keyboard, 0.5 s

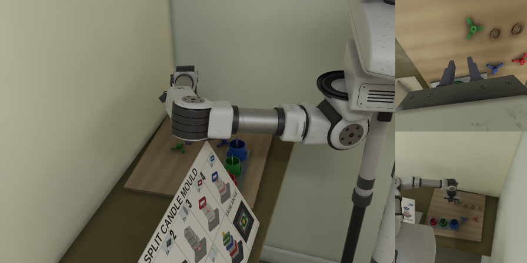R -59 889 1258, 1 100 -1, 24 0 97, 29. Base. Camera 988, -2 57 82, 100 4 0

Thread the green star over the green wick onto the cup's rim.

> a37 f32 w49
